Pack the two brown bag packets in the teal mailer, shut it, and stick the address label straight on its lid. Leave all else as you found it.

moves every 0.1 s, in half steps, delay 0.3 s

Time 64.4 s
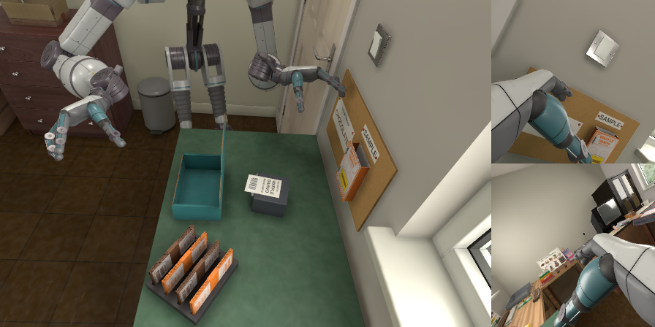C546 R412633386549532419422474443119t521486652i530630654m506630655e329650525 L571629452539530413411536472119t521513652i530370654m506370654e544683588

hold
E491500
E469501
E436502
E402504
E374505
E357505
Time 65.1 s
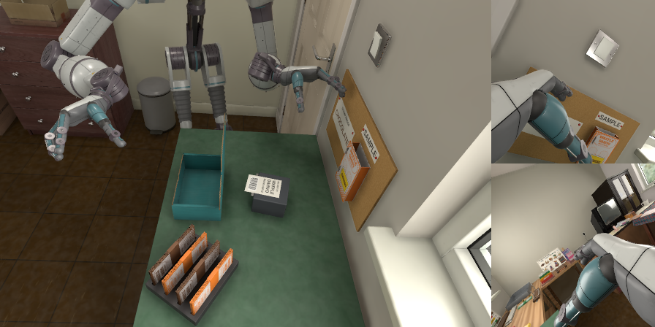C546 R412633386549532419422474443119t521486652i530630654m506630655e329650525 L571629452539530413411536472119t521513652i530370654m506370654e544683588

E353505
E363505
E386504
E420503
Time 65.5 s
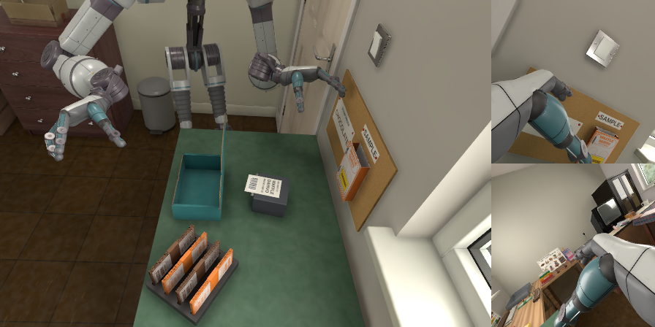C546 R412633386549532419422474443119t521486652i530630654m506630655e329650525 L571629452539530413411536472119t521513652i530370654m506370654e544683588

hold
hold
hold
hold
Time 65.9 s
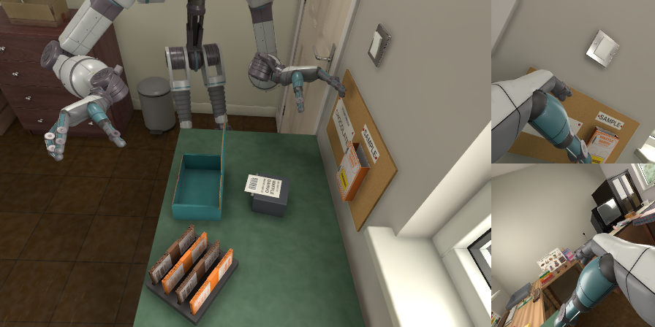C546 R412633386549532419422474443119t521486652i530630654m506630655e329650525 L571629452539530413411536472119t521513652i530370654m506370654e544683588

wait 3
R498500501t500503501i500497501m500497500 L498500501t500497501i500503501m500503500
R498500504t500506501i500494501m500493500 L498500504t500494501i500506501m500507500
Rt500509501i500491501m500491500 Lt500491501i500509501m500509500
Rt500510500i500491500m500490500 Lt500490500i500509500m500510500
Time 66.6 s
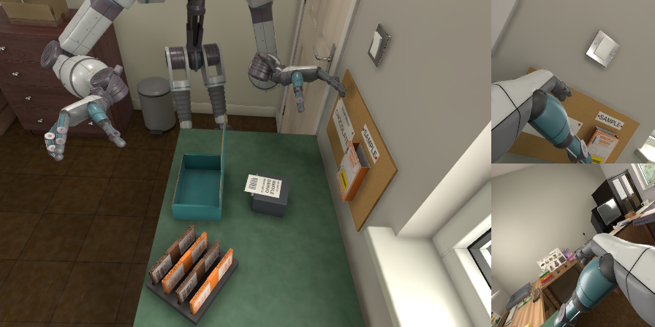C546 R412633386549532419422474443119t521486652i530630654m506630655e329650525 L571629452539530413411536472119t521513652i530370654m506370654e544683588

Rt500510500i500491500m500490500 Lt500490500i500509500m500510500
Rt500510500i500490500m500489500 Lt500490500i500510500m500511500
Rt500510500i500490500m500489500 Lt500490500i500510500m500511500
Rt500511500i500490500m500489500 Lt500489500i500510500m500511500 E507500
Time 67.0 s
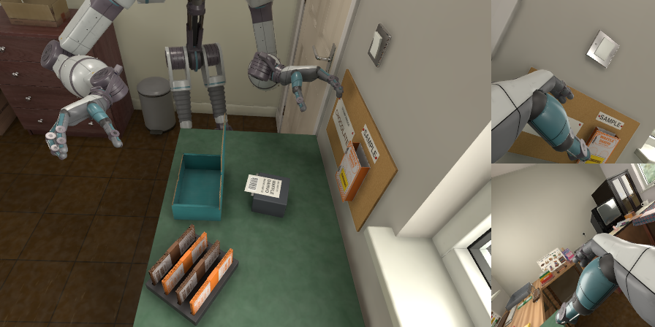C546 R411633387549532419422474443103t522496653i530619655m506620654e329650525 L570629452539530413411536472103t522503653i530381655m506380654e544683588

Rt500511500i500490500m500490500 Lt500489500i500510500m500510500 E528500
Rt500511500i500489500m500490500 Lt500489500i500511500m500510500 E560500
Rt500510500i500489500m500489500 Lt500490500i500511500m500511500 E595500
Rt500509500i500489500m500489500 Lt500491500i500511500m500511500 E624500
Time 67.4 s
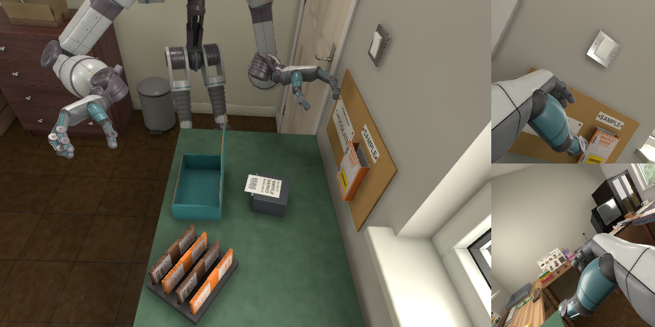C546 R412633387549532419422474443076t522509653i530606655m506606654e329650525 L570629452539530413411536472076t522491653i530394655m506394654e544683588

Rt500509500i500490500m500489500 Lt500491500i500510500m500511500 E642500
Rt500509500i500490500m500490500 Lt500491500m500505500 E646500
Rt500510500i500489500m500489500 Lt500492500i500505500m500505500 E635500
Rt500510500i500493500m500495500 Lt500499499i500504499m500502499 E612500
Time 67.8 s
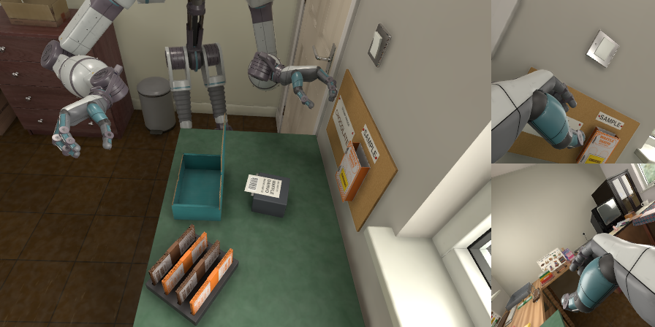C546 R412633387549532419422474443049t521522653i530592655m506592655e329650525 L570629452539530413411536472049t522478653i530408655m506408655e544683588

Rt500509500i500494500m500495500 Lt500499499i500505499m500504499 E577500
Rt500504500m500497500
Rt500500499m500499500 Lm500502500
Rt500503499i500497499m500498499 Lt500499500
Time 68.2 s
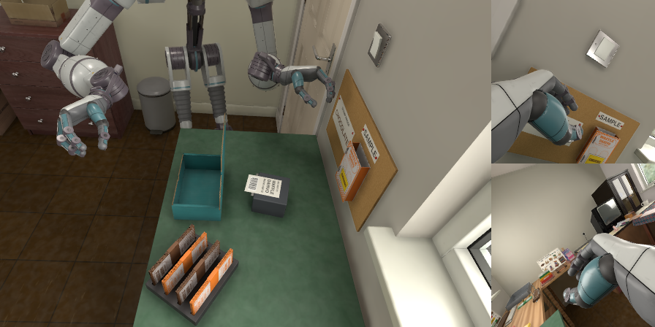C546 R412633387549532419422474443025t522534653i530579655m506580655e329650525 L570629452539530413411536472032t522469653i530416655m506415654e544683588

hold
hold
Rm500499500
hold
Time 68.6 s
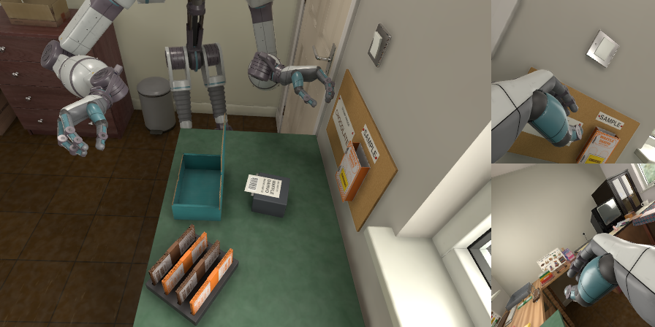C546 R412633387549532419422474443017t522539653i530576655m506577654e329650525 L570629452539530413411536472029t522469652i530420654m506418654e544683588

Rt500499501i500502501m500501501 Lt500496500i500502500m500501500
Lt500501501i500497501m500499501 B500499501
Ri500502500 Lt500501500i500498500 B499497502
Lt500501500i500497500 B499495503
Lm500499500 B499494504
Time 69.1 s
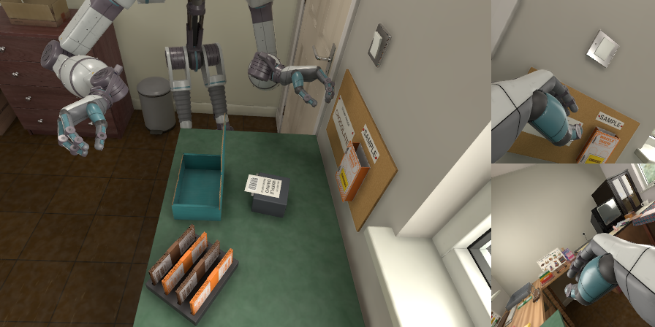C546 R412633387549532419422474443015t522540653i530575655m506576654e329650525 L570629452539530413411536472026t522466653i530420654m506418654e544683588

B498492506
B498490507
B498489508
B498488509
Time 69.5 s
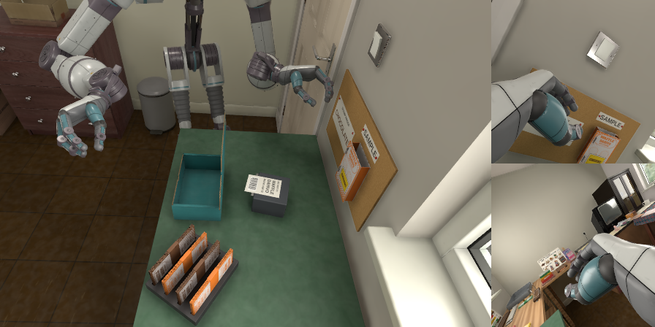C546 R411633386549532419423474442016t522540653i530576655m506577655e327650524 L569629453540530413411536471030t522468653i530417654m506417655e542683589

B497486510
B496484511
B496483512
B496482513
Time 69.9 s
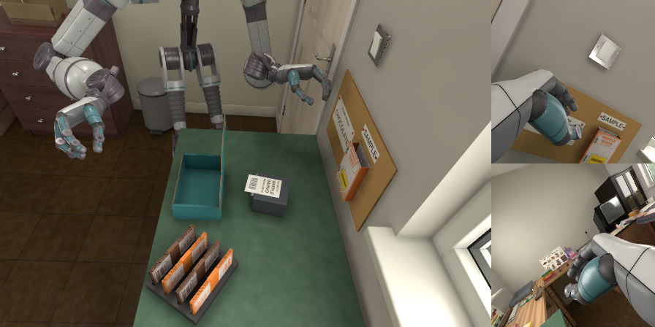C546 R411633384551532420424474440016t522540653i530576655m506577655e324650520 L568629455542530415412536469030t522468653i530417654m506417655e538683590

B496480514
B496479515
B496477516
B495476517
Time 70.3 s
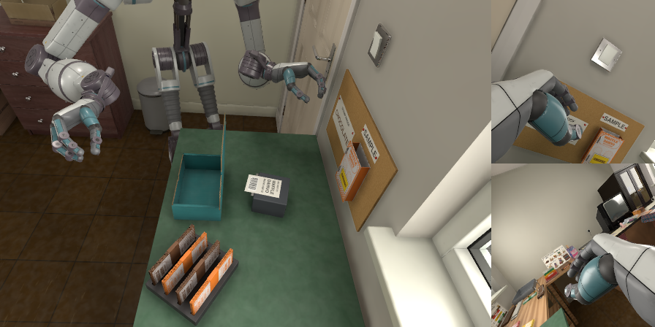C546 R410633382554532422426474438016t522540653i530576655m506577655e319650515 L564629458545530416413536466030t522468653i530417654m506417655e530683592

B495475518
B495474519
B494472519
B494470520
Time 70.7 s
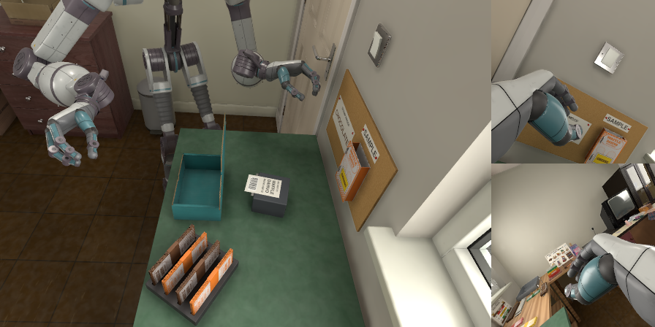C546 R410633378558532425429474434016t522540653i530576655m506577655e312650507 L560629462549530418415536462030t522468653i530417654m506417655e520683593

B494469521
B494468523
B494468523
B493467524
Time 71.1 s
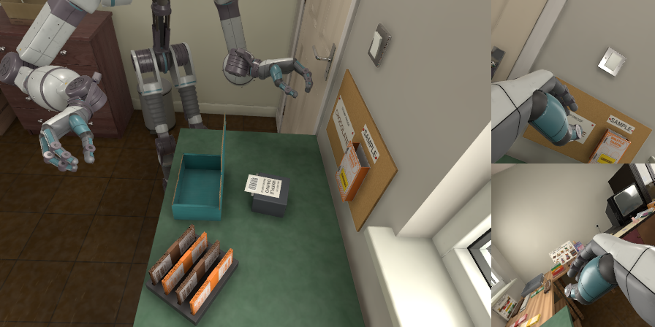C546 R409633374562532428433474431016t522540653i530576655m506577655e305650497 L555629466554530421417536457030t522468653i530417654m506417655e507683595

B493466524
B493464525
B493463526
B493462527
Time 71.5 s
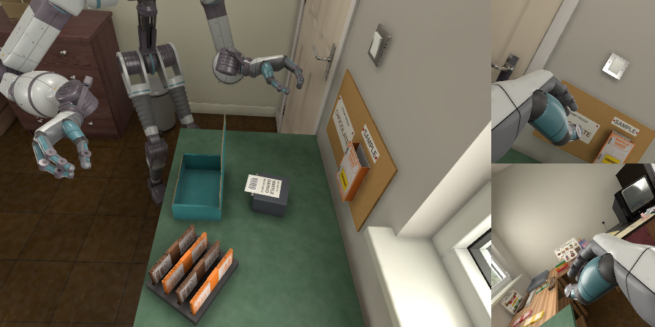C546 R410633369567532433438474426016t522540653i530576655m506577655e297650485 L548629470559530425420536452030t522468653i530417654m506417655e492683596

B493462527
B493461527
B492460528
B492460528
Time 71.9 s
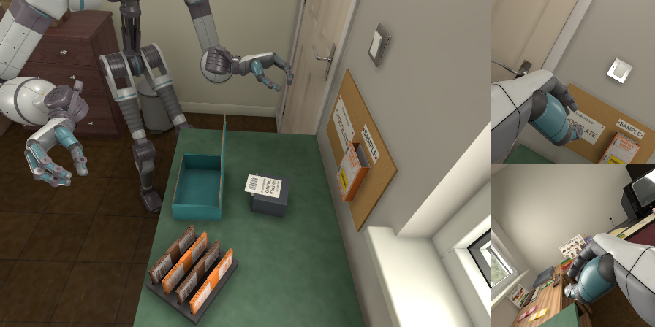C546 R410633363571532438443474422016t522540653i530576655m506577655e289650471 L540629474564530430424536446030t522468653i530417654m506417655e475683596

B492459529
B492458529
B492458530
B492458530
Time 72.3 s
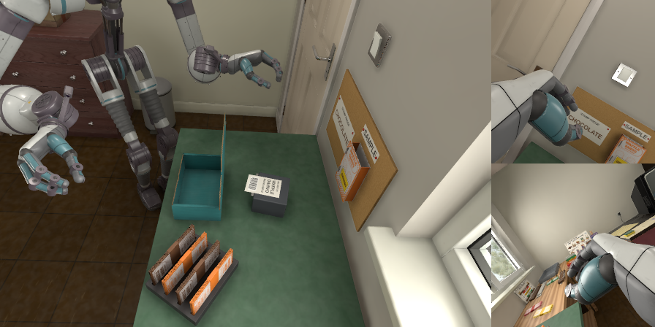C546 R410633357576532444450474418016t522540653i530576655m506577655e281650455 L531629478570530435429536440030t522468653i530417654m506417655e457683594

B492457530
B492457530
B492457531
B492456531
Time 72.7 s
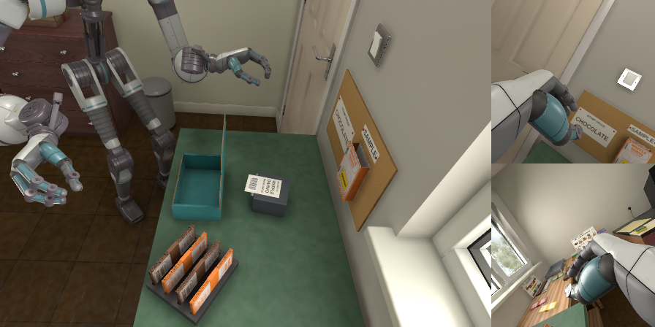C546 R411633350581532450457474413016t522540653i530576655m506577655e275650437 L522629482575530441434536434030t522468653i530417654m506417655e438683591

B492456531
B492456531
B492456531
B491456531
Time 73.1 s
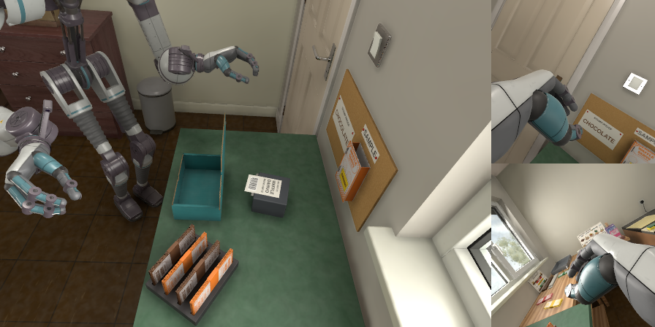C546 R413633344585532458465474410016t522540653i530576655m506577655e269650418 L512629485580530448440536428030t522468653i530417654m506417655e419683586

B491456531
B492457530
B492457530
B492457530
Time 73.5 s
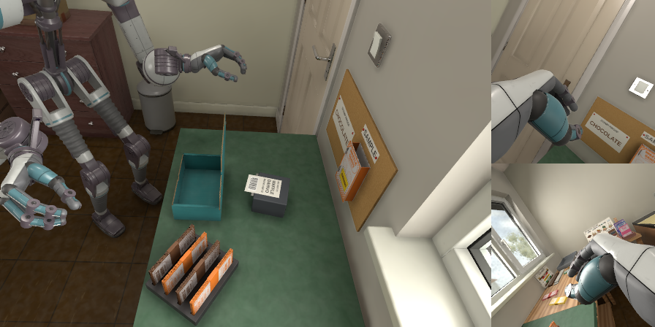C546 R416633337588532465473474407016t522540653i530576655m506577655e266650398 L501629486584530455447536423030t522468653i530417654m506417655e400683579

B492457531
B492457530
B492458530
B492459529
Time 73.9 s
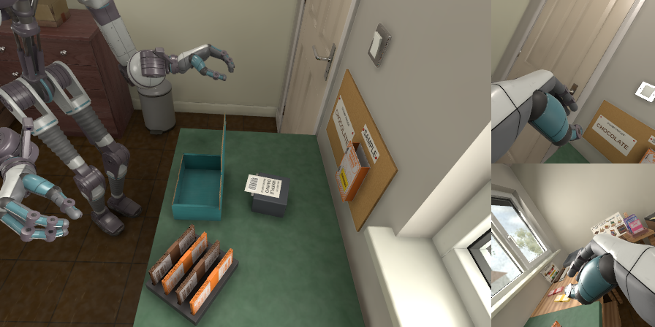C546 R419633331591532473481474405016t522540653i530576655m506577655e264650379 L491629487588530463454536419030t522468653i530417654m506417655e381683571

B492459529
B492460528
B493460528
B493461527
